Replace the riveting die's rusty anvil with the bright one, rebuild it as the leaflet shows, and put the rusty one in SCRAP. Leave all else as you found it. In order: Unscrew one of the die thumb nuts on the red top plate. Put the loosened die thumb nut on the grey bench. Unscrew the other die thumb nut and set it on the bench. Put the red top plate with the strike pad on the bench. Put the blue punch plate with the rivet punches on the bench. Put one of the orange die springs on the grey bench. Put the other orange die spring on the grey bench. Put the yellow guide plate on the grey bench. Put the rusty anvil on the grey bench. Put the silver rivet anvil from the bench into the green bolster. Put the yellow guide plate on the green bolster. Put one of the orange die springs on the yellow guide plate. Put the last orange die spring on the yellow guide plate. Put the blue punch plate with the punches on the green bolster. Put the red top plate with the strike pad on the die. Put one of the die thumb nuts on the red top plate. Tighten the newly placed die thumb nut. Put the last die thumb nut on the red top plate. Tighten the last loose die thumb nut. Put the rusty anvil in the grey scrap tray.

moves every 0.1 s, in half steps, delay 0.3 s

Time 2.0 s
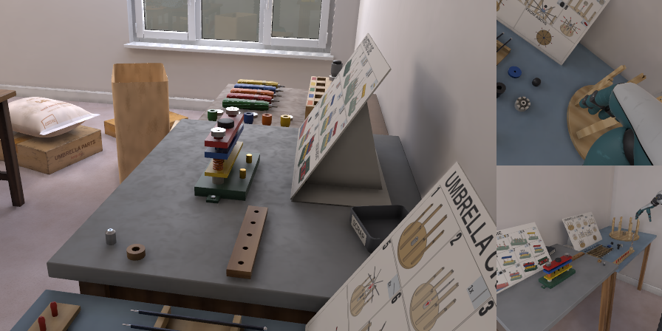C523 R415551290500600500598500479096t515488623i521606624m504606625r487607622l472604602e333551319

B502543509
B502550510
B502554511
B502559513
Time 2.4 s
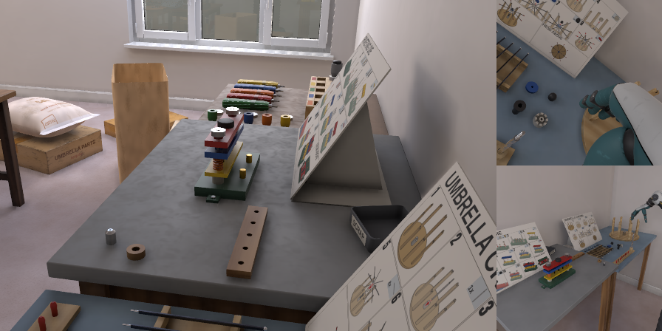C523 R422551308501600500598499481096t515488623i521606624m504606625r487607622l472604602e339551332

B502564514
B502567514
B502569514
B502572515
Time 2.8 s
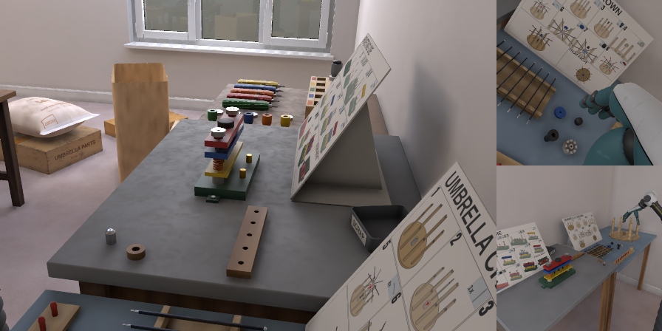C523 R432551336500600500599500485096t515488623i521606624m504606625r487607622l472604602e347551356

B502573516
B502572515
B502571515
B502570515
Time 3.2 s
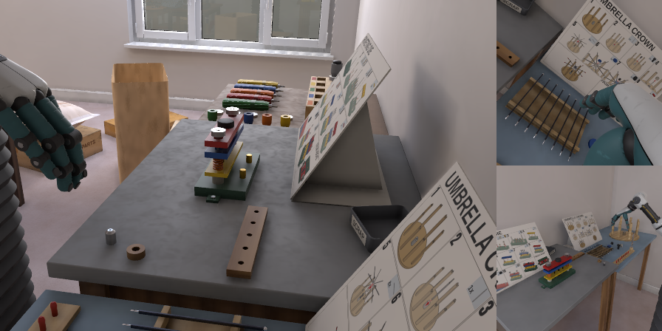C523 R443551371500600500599500489096t515488623i521606624m504606625r487607622l472604602e357551386

B503568514
B503566514
B502562513
B501557512
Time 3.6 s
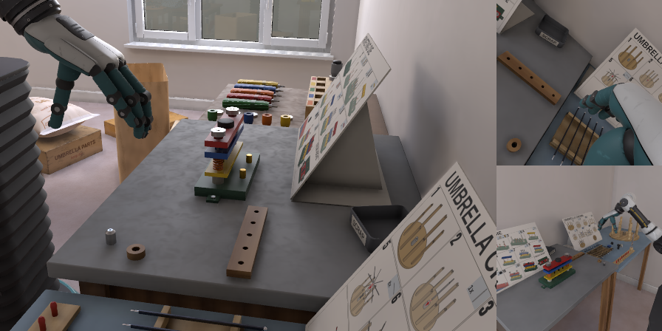C523 R452551403500600500600500493096t515488623i521606624m504606625r487607622l472604602e366551419

R496496499500500500500 B501552511
B502546510
B502541509
B501534507
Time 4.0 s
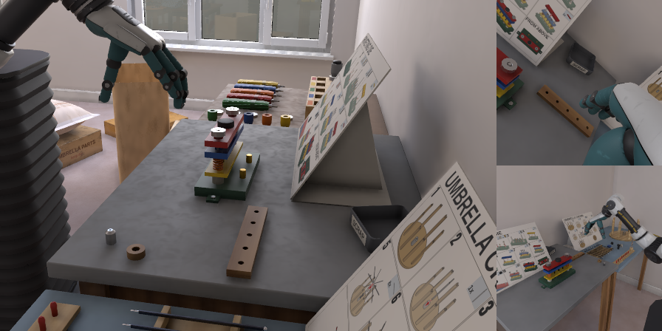C523 R459551435500600500600500497096t515488623i521606624m504606625r487607622l472604602e373551447

B501527506
B501520504
B500512502
hold
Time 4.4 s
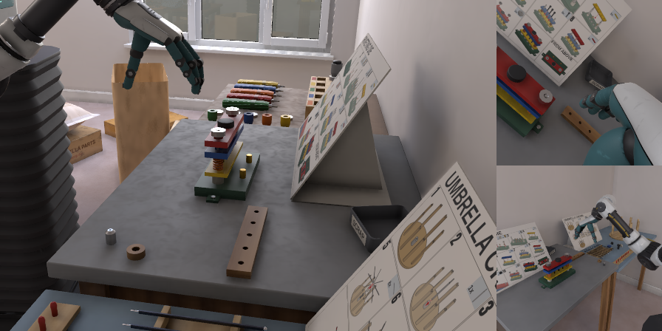C523 R464551456500600500600500500096t515488623i521606624m504606625r487607622l472604602e377551466

hold
hold
hold
hold
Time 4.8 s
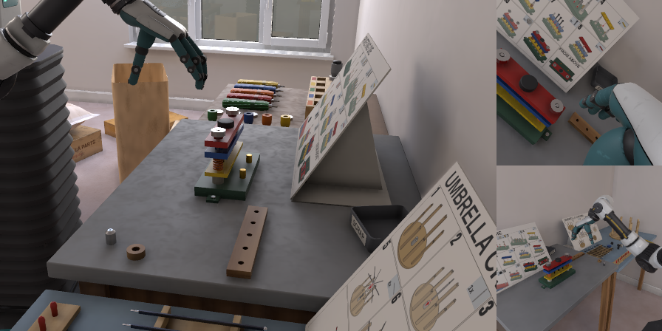C523 R464551463500600500600500501096t515488623i521606624m504606625r487607622l472604602e378551473

hold
hold
hold
hold
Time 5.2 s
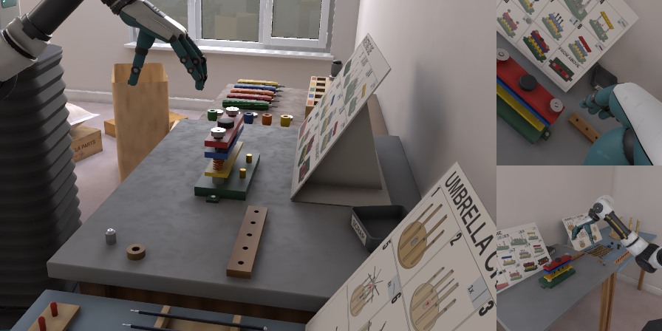C523 R464551463500600500600500501096t515488623i521606624m504606625r487607622l472604602e378551473

R500496503
R507498508500504500500
R517502514501508498500
R528504522501512498500
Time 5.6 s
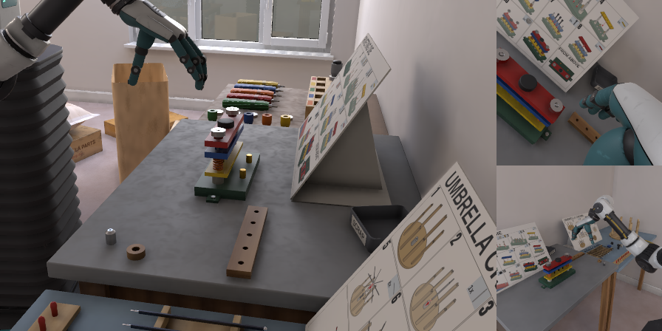C523 R464551463500600500600500501096t515488623i521606624m504606625r487607622l472604602e378551473

R536504532500516500500
R538504538500516500500
R535502543499514502500
R526498538497512500500
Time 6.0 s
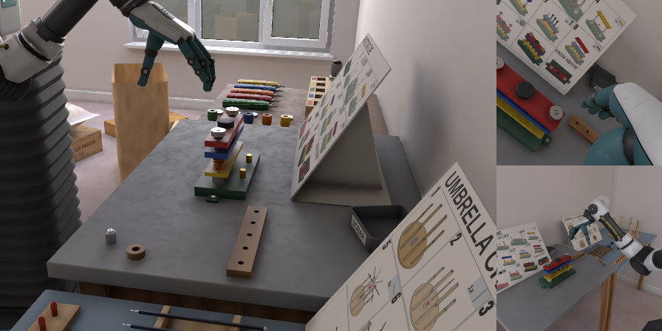C523 R468552465501600501600499495096t515488623i521606624m504606625r487607622l472604602e382553478

R514498527
R506496512
R499496504500500500500
hold
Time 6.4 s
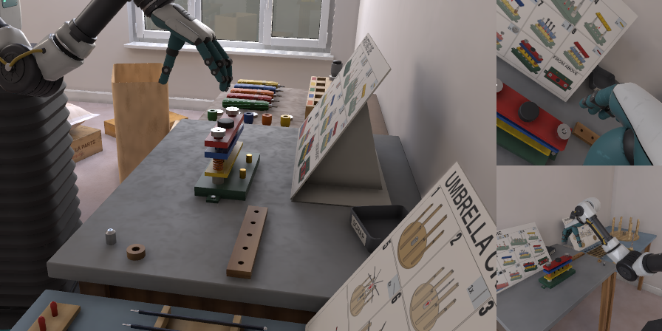C523 R476553473500600500599500484096t515488623i521606624m504606625r487607622l472604602e392555491

hold
hold
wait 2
R496494505
R496492505
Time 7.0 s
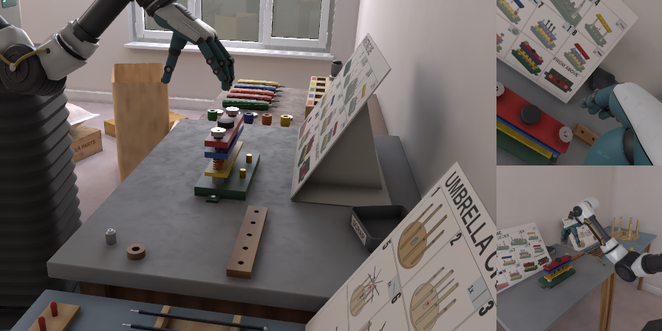C523 R477553474500600500599500484096t515488623i521606624m504606625r487607622l472604602e393555493

hold
hold
hold
hold
Ri501500500r500492501l500499501
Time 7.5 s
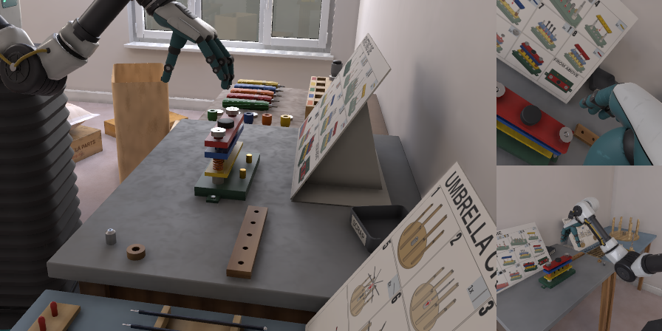C523 R476552474500600500599500484096t515488623i521606624m504606625r487607622l472604602e394555494

Ri502500500m501500500r500462496l502480507
Rm502500500r502438471l505448498
Ri502500500m502500500r502449450l507439471
Rr503476452l505461452
Rl502488465
Rl500501484
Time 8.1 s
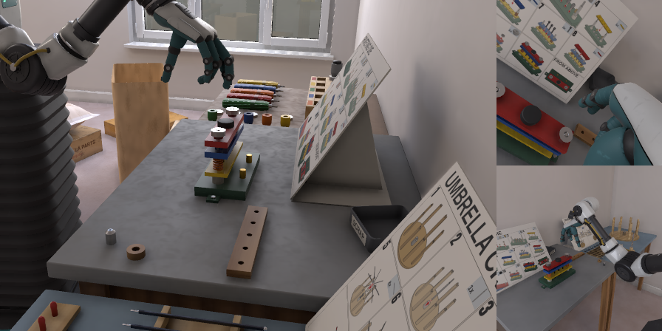C523 R476552474500600500599500484096t515488623i523605624m505606625r488551604l475563606e394555494

Rr500500498
R509510495t500511501i500485501m500488500l500501497
R529534482t500512501
R544560474t500513501i500488500m500488500
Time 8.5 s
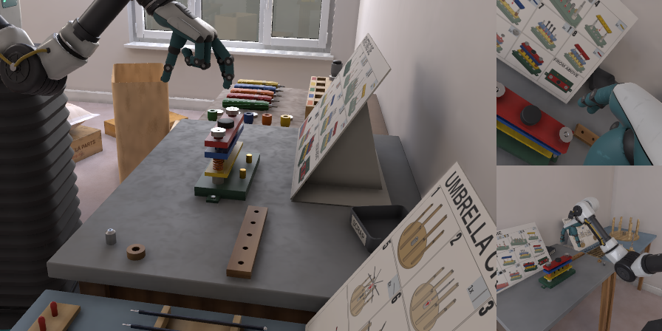C523 R476552474500600500599500484096t515488623i524605624m506606625r490540567l479539562e394555494

R548580472t500512500i500489500m500488500
R536580480t500512500i500488500m500488500
R516566492t500511500i500489500m500488500
R503542500t500511500i500495500m500488500
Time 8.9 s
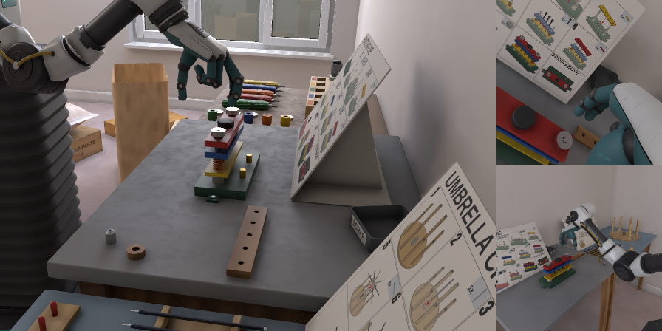C523 R483562470500600500599501484074t515502625i524589625m506592625r490540566l478539560e395554494

R496516502t500509500i500495500m500495500
Rt500503500i500496500m500495500
Rt500503500
R499496502t500505499i499496499m500495499r500501499l501500499
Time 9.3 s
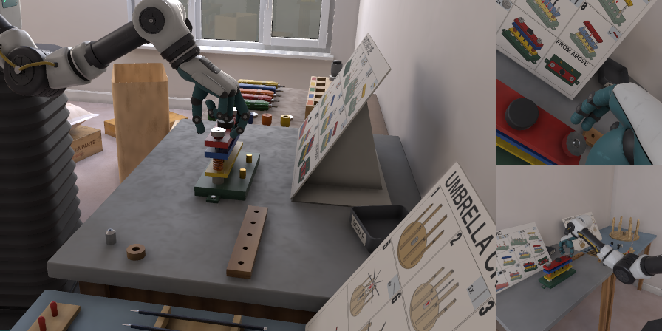C523 R487575468500600500599500484045t515516625i524577626m506576625r490540566l478539560e394556496

R511496493t500504499i500498499m500498499l501500500
R530496475t500499500i500501500m500501500r500500501
R543496468t500498501r500500501
R547496479
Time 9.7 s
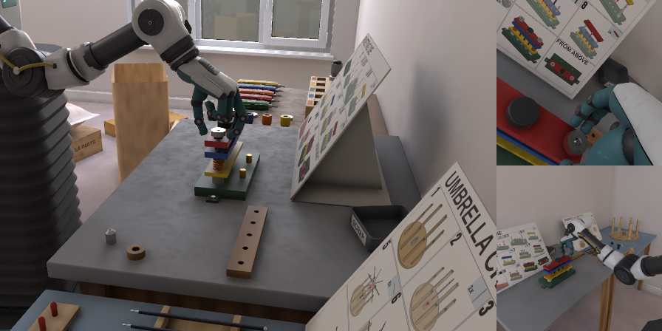C523 R487575468500600500599500484037t515520624i524573625m506573625r490540566l479539560e393557496

R539496503t500508499
R526496526t503509499
R506494541t504507499
R485494547t506504500
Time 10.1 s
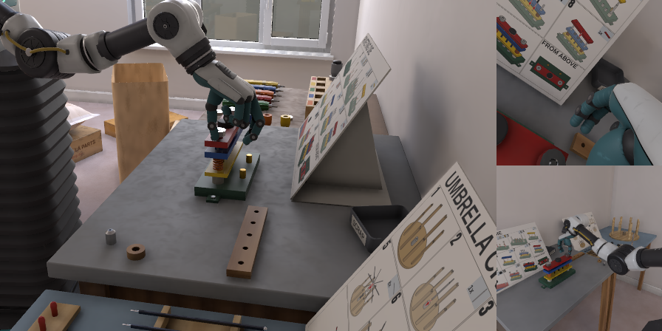C523 R495575462499600500599501484043t512515625i524573625m506574625r490540566l479539560e401547497

R466498542t506499501
R455500528t505493502
R456502503t503490502
R469500481t500491501
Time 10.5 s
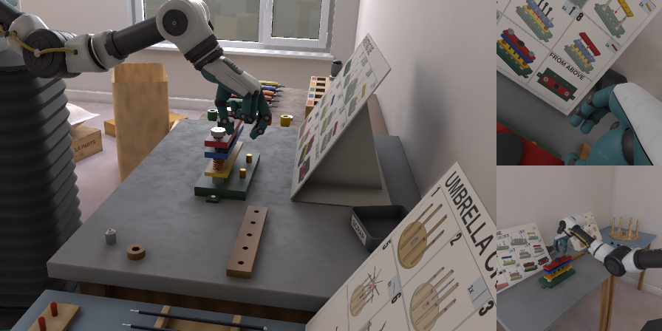C523 R497574468500600500599500484029t513529622i524573625m506574625r490540566l479539560e402548501

R489498468t498496500
R512496463t496498500
R528496468
R538496482t494507499
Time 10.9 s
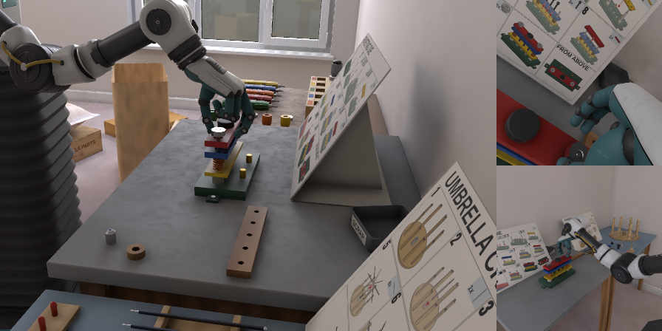C523 R490575468500600500599500484039t519520625i524573625m506574625r490540566l479539560e396555498

R536496503t497511499
R527494524t501511499
R507494539t503508500
R484494546t505504500
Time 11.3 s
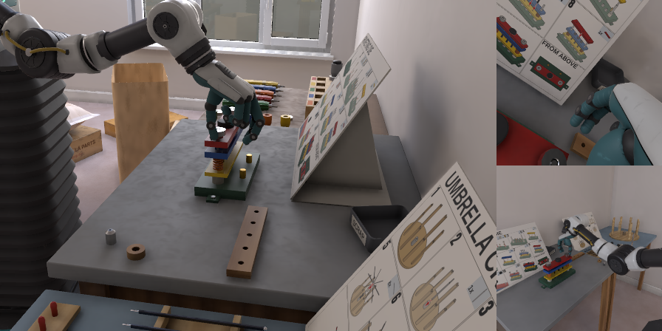C523 R495575462500600500599501484044t511514624i524573625m506574625r490540566l479539560e401547497

R468496543t506500501
R456500529t506492502
R458502505t504488503
R469500481t501487502
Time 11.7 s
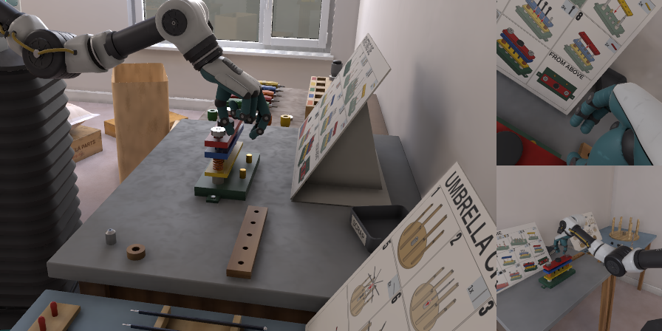C523 R497574469501600500599499484026t512532622i524573625m506574625r490540566l479539560e402548500

R489496468t499490501
R507498462t496494500
R525498466t494498500
R537496479t493504499
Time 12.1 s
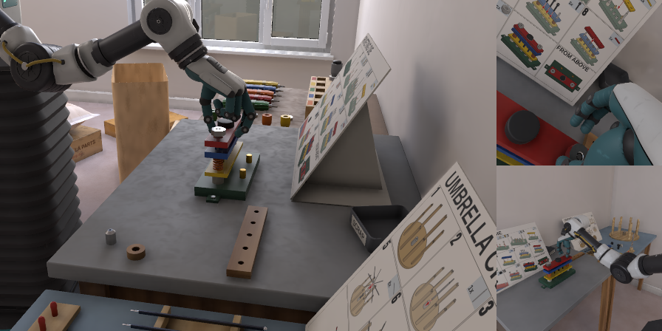C523 R490574469500600500599500484036t520522625i524573625m506574625r490540566l479539560e396555498

R537494502t495509499
R526494526t499511499
R506494541t502509500
R485494547t505506500
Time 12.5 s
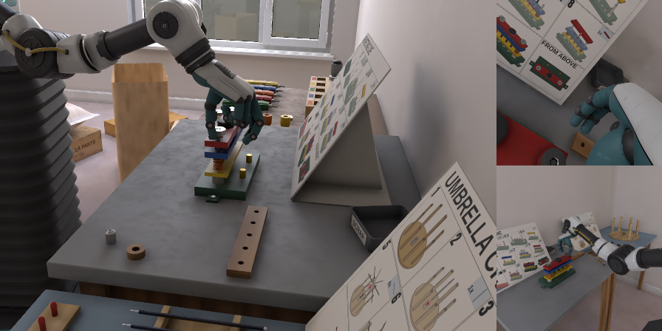C523 R494575462500600500599500484048t514510625i524573625m506574625r490540566l479539560e401547497

R469496545t509501501
R458500533t510493502
R457504509t507486503
R467502481t502485502
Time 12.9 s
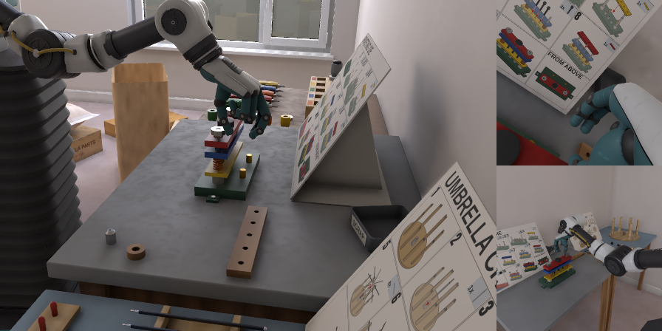C523 R497574468501600500599499484026t509532622i524573625m506574625r490540566l479539560e402548500

R488498467t499492501
R510496462t498496500
R528496471t497501500
R538496482t495506499
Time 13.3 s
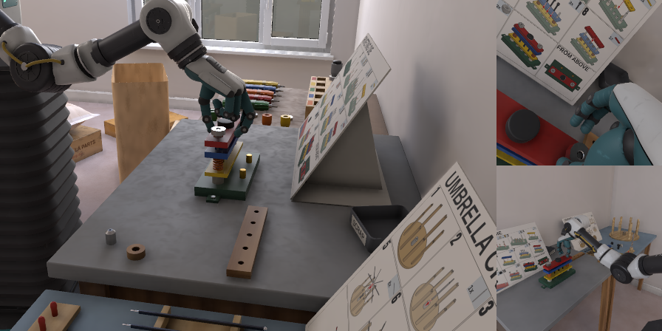C523 R490574468500600500599500484039t519519625i524573625m506574625r490540566l479539560e396555498

R536496503t497511499
R527494524t500512499
R509494540t503510500
R487494548t506507500
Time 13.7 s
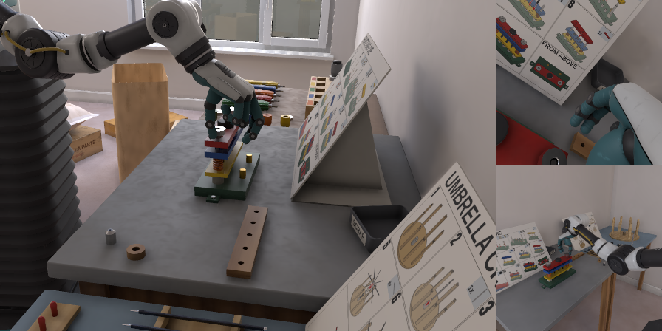C523 R494575462500600500599501484048t514511625i524573625m506574625r490540566l479539560e401548497

R469496545t508502501
R457500532t508493502
R457502506t505488502
R468500482t501487502
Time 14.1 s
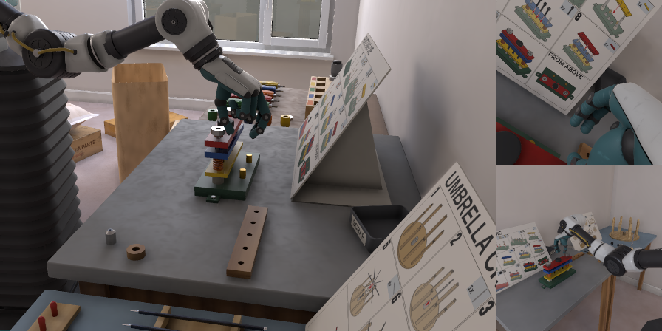C523 R497574468501600500599499484026t512532622i524573625m506574625r490540566l479539560e402548500

R485496478t499491501
R493498487t497494501
Rt496497500
Rt497500500
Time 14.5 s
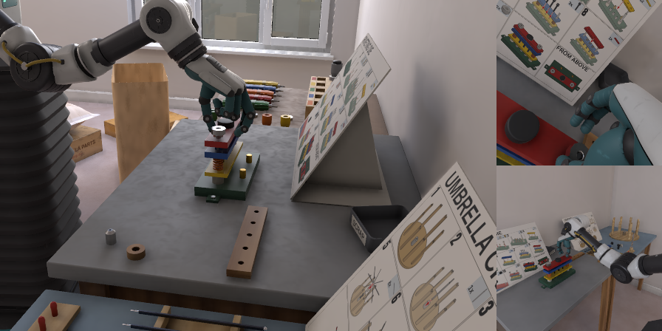C523 R490574468500600500599500484038t520520625i524573625m506574625r490540566l479539560e396555498

Rt498503499
hold
R500496500t499503499
R510494485t499503500
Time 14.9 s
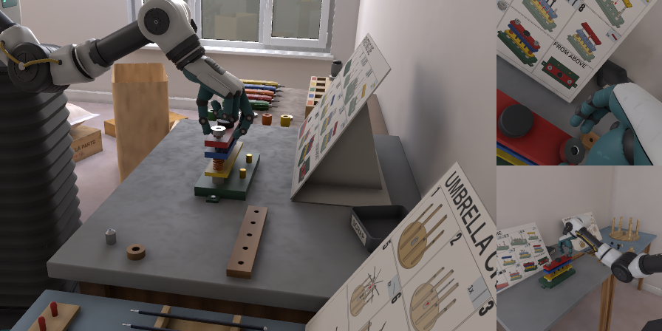C523 R489574467500600500599500484042t516517625i524573625m506574625r490540566l479539560e396555497

R522494472t499504500
R533494475t499506500
R539494490t499510499
R532494515t502511499
R518494532t504509499
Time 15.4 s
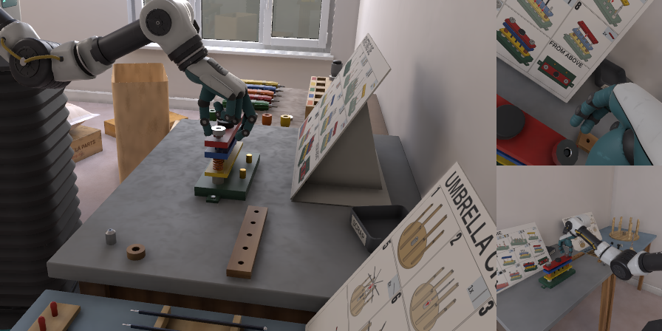C523 R491574464500600500599500484045t515513625i524573625m506574625r490540566l479539560e398551497

R495496542
R475496544t505500500
R460498534t505495501
R456500516t503490502
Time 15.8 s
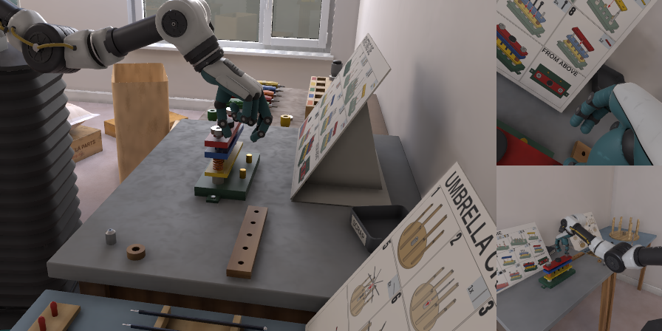C523 R498574465500600500599500484033t512525623i524573625m506574625r490540566l479539560e403545500

R463500491t500488502
R480498474t499491501
R500496464t498494501
R519496464t497497501
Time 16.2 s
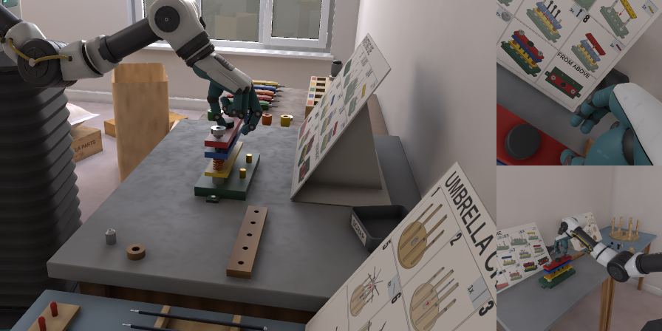C523 R492574471500600500599500484032t518527623i524573625m506574625r490540566l479539560e398554500

R532496472t495502500
R537496489t495508499
R533494513t498511499
R519494533t502511499
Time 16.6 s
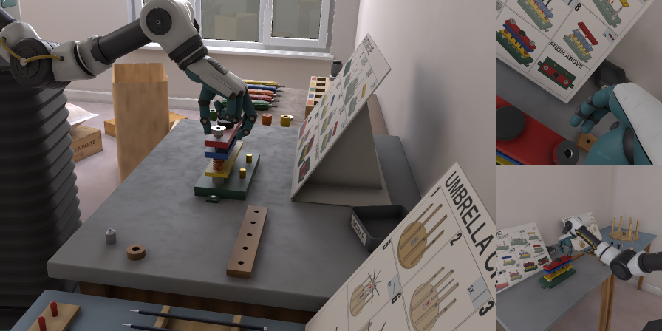C523 R491574465500600500599500484045t519513625i524573625m506574625r490540566l479539560e398551497

R497494546t504509500
R477496548t507506500
R462498538t509498501
R455500521t508490502
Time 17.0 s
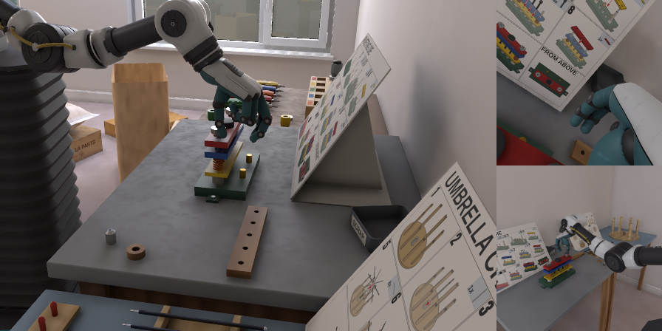C523 R498574464500600500599500484039t508519624i524573625m506574625r490540566l479539560e403545499

R462502493t504487502
R478500473t500488502
R500498464t498493501
R519496464t495497500
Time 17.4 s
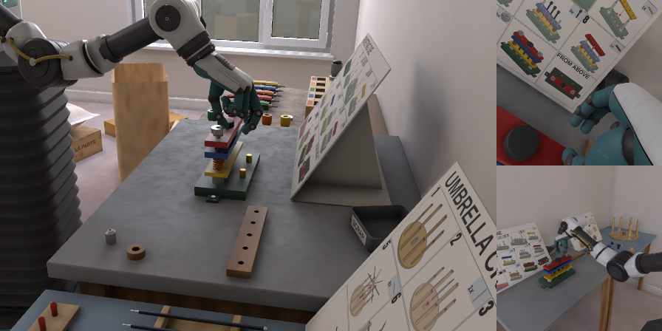C523 R492573471500600500599500484029t518529623i524573625m506574625r490540566l479539560e398554500

R533494475t494502500
R539494493500500500500t497507499
R530494517t501507500
R517494534t502505500
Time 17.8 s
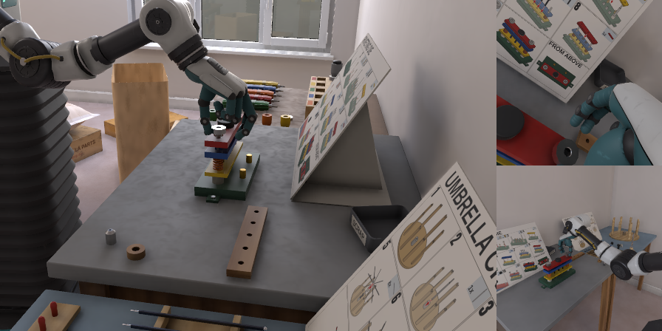C523 R491574464500600500599500484046t517513625i524573625m506574625r490540566l479539560e398551497

R495496545t503503500
R475498547t505499500
R460500534t505494501
R455500515t502490502
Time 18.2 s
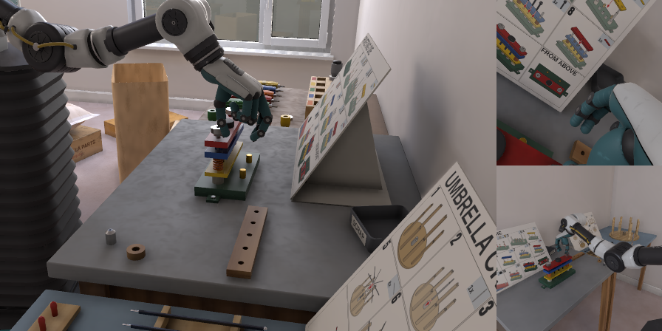C523 R498574464500600500599500484036t511523624i524573625m506574625r490540566l479539560e404545500

R465498490t499492501
R480498474t498495500
R501496467t498499500
R519496467
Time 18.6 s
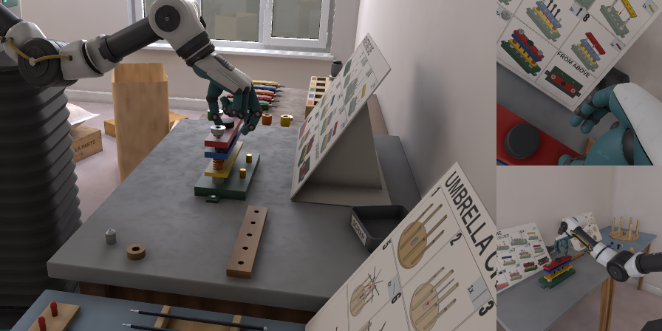C523 R492573471500600500599500484036t518523624i524573625m506574625r490540566l479539560e398553500

R533496478t498504500
R539496493t500508499
R530496517t502507499
R517494534
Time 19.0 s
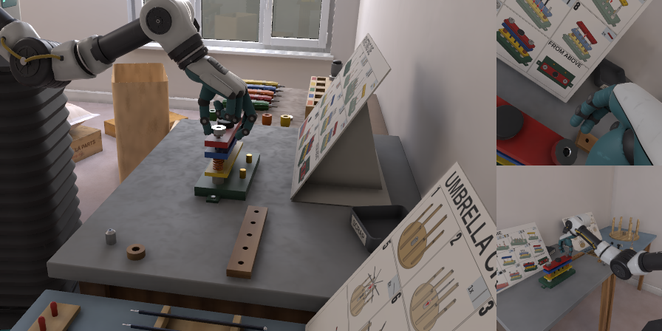C523 R491574464499600500599501484045t514514625i524573625m506574625r490540566l479539560e398551497

R493496541t503502500
R475496541t503498501
R459500532
R456500513t500491501
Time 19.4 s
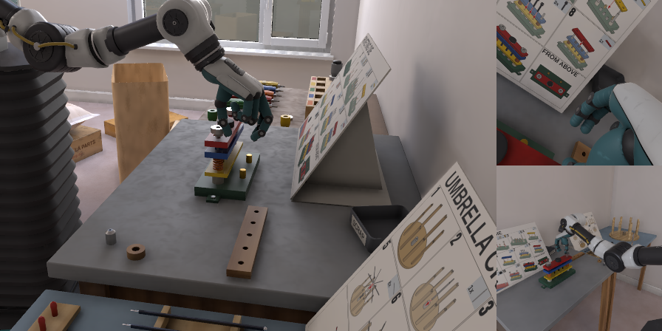C523 R498574465499600500599501484034t513524624i524573625m506574625r490540566l479539560e404544500

R465498490t499493501
R479496475t498495500
R491496483t498499500
hold
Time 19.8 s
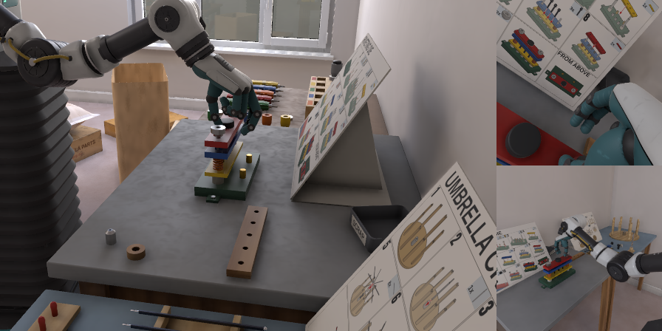C523 R492574471500600500599500484036t517523624i524573625m506574625r490540566l479539560e398554500

R498496503t499502500
Rt499503500
hold
R490494503
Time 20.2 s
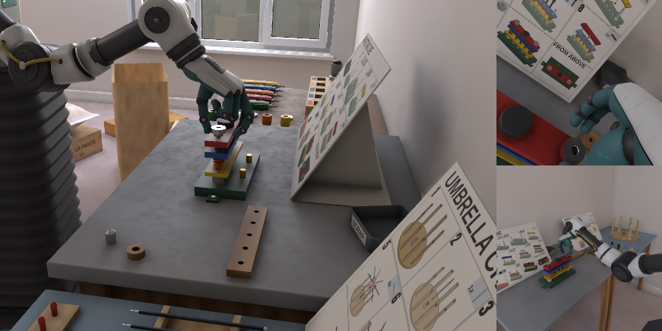C523 R489574467500600500599500484040t515518625i524573625m506574625r490540566l479539560e396554497

R482494503i500498500m500498500
R482494503i500491500m500491500
Rt501506499i500498500m500498500r500500499l500500499
Rt501507500i500495500m500495500l500499500
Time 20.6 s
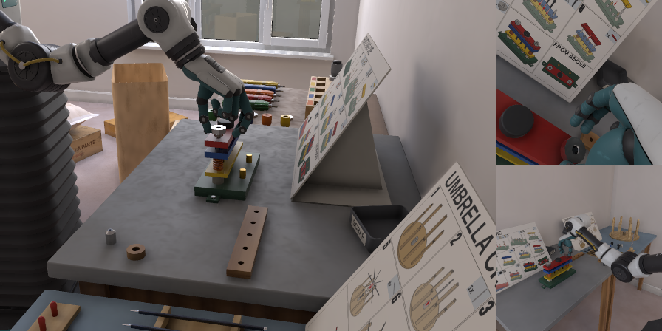C523 R489574467500600500599500484039t515519625i524573625m506574625r490540566l479539560e396555497

Rt500505500i500495500m500495500
Rt500503500i500495500m500495500
R498496503t500504500i500496500m500496500r500500501
Rt500501500i500498500m500499500l500501500
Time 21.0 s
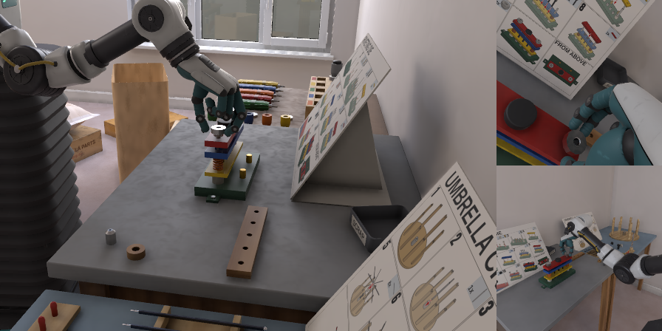C523 R487573468500600500599500484028t515525624i524569625m506569625r490540566l479539559e394556496

Rt500506499i499496499m500496499r500500499l500501499
Rt501511497i499493498m500494497r500500497l501500497
Rt501514496i499492497m500493496l501500497
Rm500493497r500500497
Rt501514496i498491497m500492497r500500497l500500497
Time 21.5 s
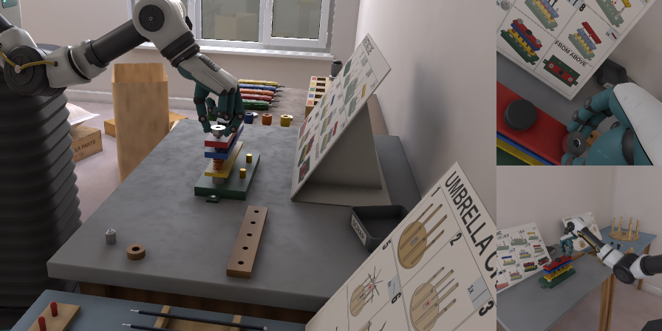C523 R487573468500600500599500484022t515528625i524565626m506565626r490540566l479539559e394556496

Ri498491498m500492498r500500497
Rr500500497l500500498
Rt502513496r500500497l500501498
R498480503
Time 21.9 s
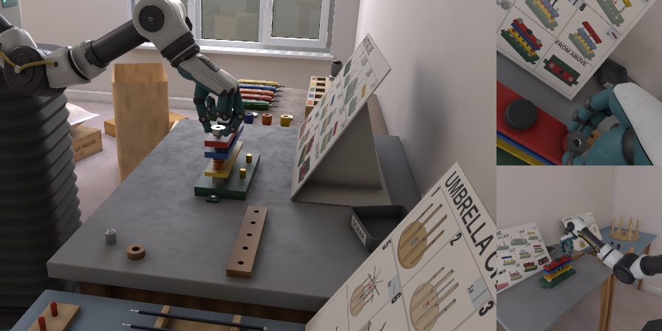C523 R487573468500600500599500484020t515529624i524564625m506564625r490540562l479539556e394556496

R496460502
R478450485r499501498l500501498
R455458464
R431474442
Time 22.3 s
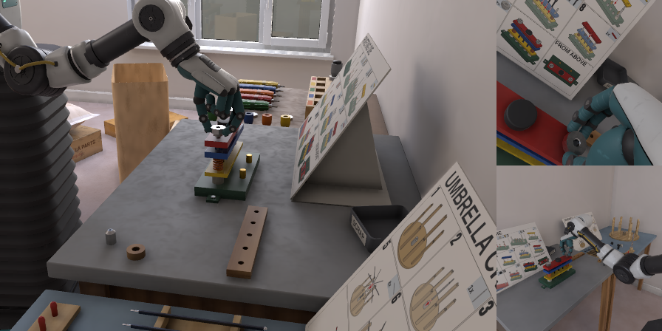C523 R487573468500600500599500484020t515529624i524564626m506564626r491540558l479540553e394556496

R418488429r500502499l500501499
R415510427
R418534432
R434562448
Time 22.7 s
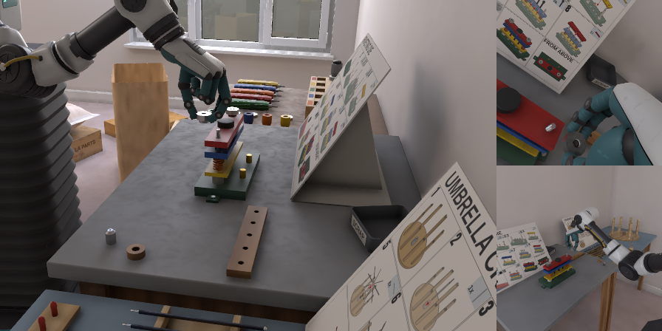C523 R481565463500600500599500484020t515528624i524563626m506563625r490541557l478541551e389555487

R453584463
R471604479
R483610489
R493596497
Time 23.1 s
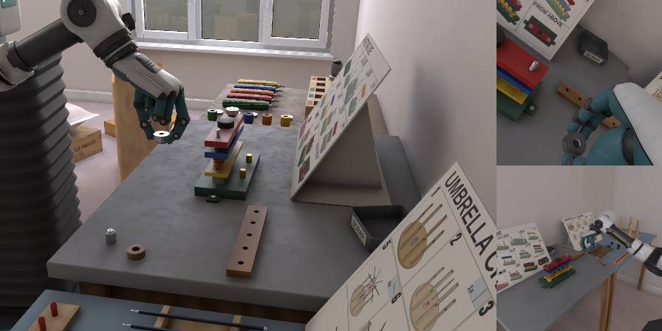C523 R464570448500600500599500484020t515528624i524563626m506563625r490542556l478542551e367554469

R496576499
R498550503
R498530503
R498512503
